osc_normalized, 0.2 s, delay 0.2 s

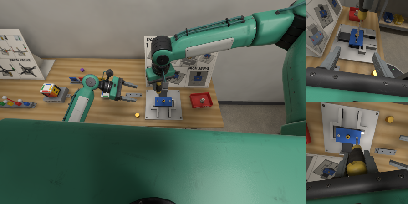R 445 -3 195, 1 0 -100, -36 93 0, 33. L 440 124 131, 5 -90 -44, -100 -5 -1, 74. Base. Head 4 63. Camera 117 5 678, 45 3 -89, 6 -100 0

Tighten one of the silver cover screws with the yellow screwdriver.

[0.006, 0.000, 0.000, -0.004, 0.001, -0.711, 1.00, 0.000, 0.000, 0.000, 0.000, 0.000, 0.000, -0.35, 0.000, 0.000, 0.000, 0.000, 0.000]
